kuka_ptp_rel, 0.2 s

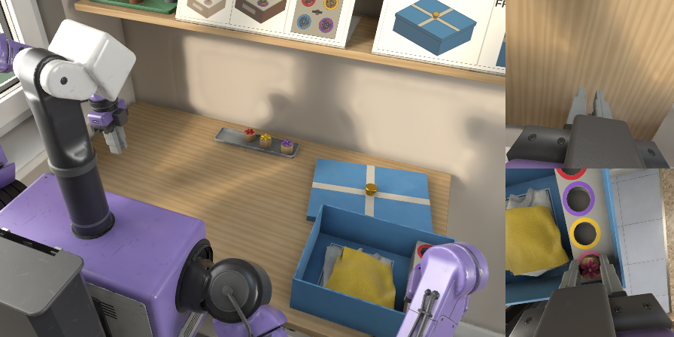R joints 128 137 87 127 -45 -136 40, 249 -555 89, 31 0 -95, 0 -100 0, 34. L joints 169 23 7 116 -5 -65 -57, 438 257 112, 1 -9 -100, -100 0 -1, 16. Torso joints 566. Base. Camera -329 -423 841, 72 28 -64, 37 -93 1

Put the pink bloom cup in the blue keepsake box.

R: PTP_REL {A1 -0.70, A2 -0.56, A3 0.90, A4 -0.22, A5 0.85, A6 -0.10, A7 0.40}
R: GRIP(24.4)
